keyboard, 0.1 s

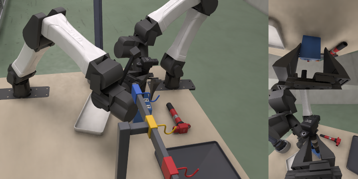R 64 481 731, 58 33 75, 79 2 -62, 21. L 71 642 821, 10 82 -56, 99 -5 11, 75. Camera 685, 4 59 80, 100 -7 0

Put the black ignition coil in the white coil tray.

R> x10 L> a1 r10 w9 e1
